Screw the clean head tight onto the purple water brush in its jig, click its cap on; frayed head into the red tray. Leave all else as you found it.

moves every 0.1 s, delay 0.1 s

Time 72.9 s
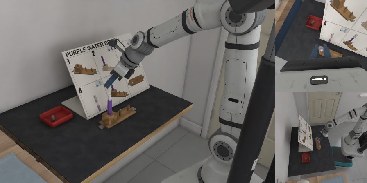C529 R474632501444582514526502597016e570541438

R500522500
R500521500
R501519499
R501516500501501499500
R500512500
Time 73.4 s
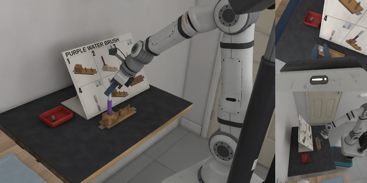C529 R474641501444582513526502597016e566542441

R500509500500500500500
R500508500
R500510500
hold
hold
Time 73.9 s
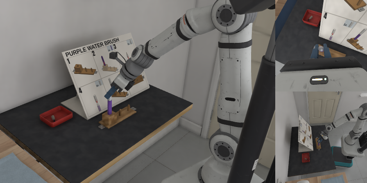C529 R474644501443581514526501596016e564542442

hold
R499504500
R499499500
R499496500
R499494500
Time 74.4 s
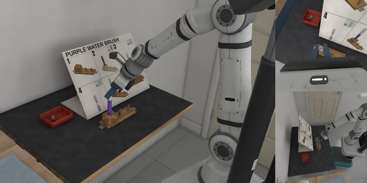C529 R474644501444582514526502596016e565542442

hold
hold
hold
R500502500
R500504500
R500505500
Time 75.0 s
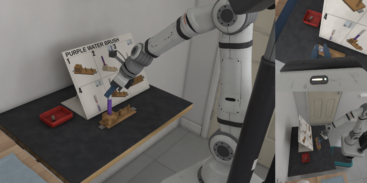C529 R474643501444582514526502596016e565542441

R500503501500500500524
hold
R500501500
hold
hold
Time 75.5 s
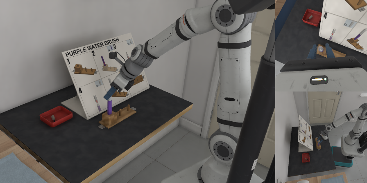C529 R474644501444582514526502596035e565542442

hold
R500498500
R504491499
R508482498
R513473497
R516468497
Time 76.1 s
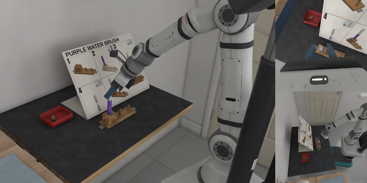C529 R476641500444582514526502596040e567542440

R517466497
R516468497
R511475497
R507483498
R504490499
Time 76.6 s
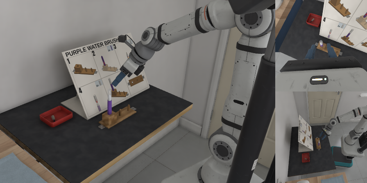C529 R483625498444582514527501596040e578540431

R503494500
hold
hold
hold
hold
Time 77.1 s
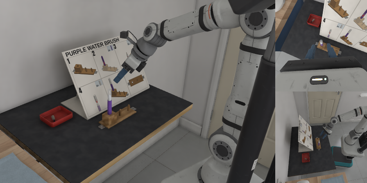C529 R485622498444582514526501596040e579540429

hold
hold
hold
hold
hold
